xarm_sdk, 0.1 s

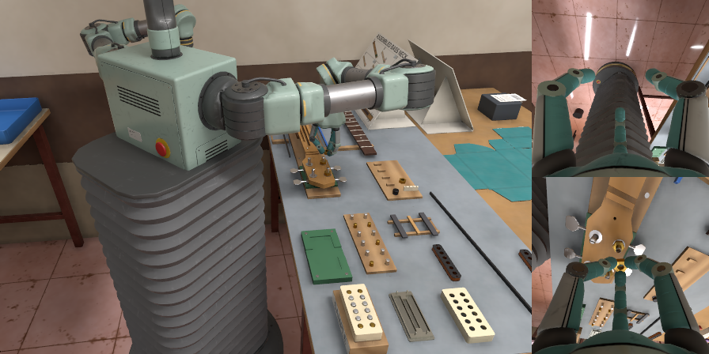R 435 -177 97, 1 0 -100, 59 -81 0, 14, tips 0 -14 146, 13 8 146, -13 7 146. L 380 372 188, 0 -1 -100, 98 -18 0, 80, tips 0 48 147, 42 -24 146, -41 -24 146. Base. Camera -516 -736 709, 64 54 -55, 64 -77 -2
right.set_servo_cartesian([435.4, -177.1, 96.6, 179.7, -0.5, 36.3])
right.set_gripper_position(81)
right.move_thumb(0.0, -14.4, 145.9)
right.move_index(13.3, 7.7, 146.0)
right.move_middle(-12.6, 7.3, 145.9)
left.set_servo_cartesian([379.6, 372.3, 188.0, 179.7, 0.4, 79.7])
left.set_gripper_position(480)
left.move_thumb(0.0, 48.2, 146.9)
left.move_index(41.6, -24.2, 146.3)
left.move_middle(-41.3, -24.4, 146.2)
base.move(0.0, 0.0, 0.0)

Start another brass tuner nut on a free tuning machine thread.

right.set_servo_cartesian([415.7, -148.7, 96.7, 179.7, -0.4, 61.0])
right.set_gripper_position(0)
right.move_thumb(0.0, -3.2, 140.5)
right.move_index(-1.7, -1.0, 137.1)
right.move_middle(1.8, -1.0, 137.5)
left.set_servo_cartesian([379.6, 372.5, 187.9, 179.7, 0.4, 79.7])
left.move_thumb(0.0, 48.1, 147.0)
left.move_index(41.8, -24.3, 146.3)
left.move_middle(-41.7, -24.5, 146.1)
